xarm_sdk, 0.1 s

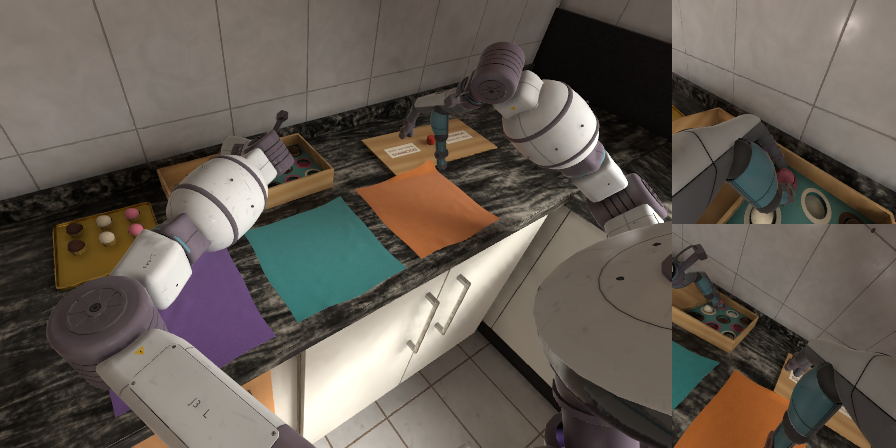R 746 -267 171, 0 0 -100, 100 0 0, 119, tips 21 -14 152, 30 130 154, 6 130 155. L 1018 77 56, 53 -46 -71, -66 -75 0, 13, tips 21 -34 153, 23 -82 155, 9 -54 89. Base. Camera 166 326 662, 61 -38 -70, -47 -88 7
right.set_servo_cartesian([746.3, -267.0, 171.0, -180.0, 0.0, 90.0])
right.set_gripper_position(850)
right.move_thumb(21.3, -13.5, 151.9)
right.move_index(30.0, 129.6, 153.6)
right.move_middle(5.7, 130.3, 154.5)
left.set_servo_cartesian([1018.3, 76.6, 56.2, -179.9, -45.0, -41.1])
left.set_gripper_position(96)
left.move_thumb(21.1, -34.2, 153.3)
left.move_index(22.9, -81.7, 154.9)
left.move_middle(8.8, -54.3, 89.4)
base.move(0.0, 0.0, 0.0)

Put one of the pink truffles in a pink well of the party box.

right.set_servo_cartesian([746.0, -267.0, 171.3, -180.0, 0.0, 90.0])
left.set_servo_cartesian([1018.8, 76.3, 51.4, -179.9, -45.0, -41.0])
left.set_gripper_position(71)
left.move_thumb(21.3, -36.3, 152.9)
left.move_index(22.7, -79.8, 154.4)
left.move_middle(8.8, -54.2, 89.2)
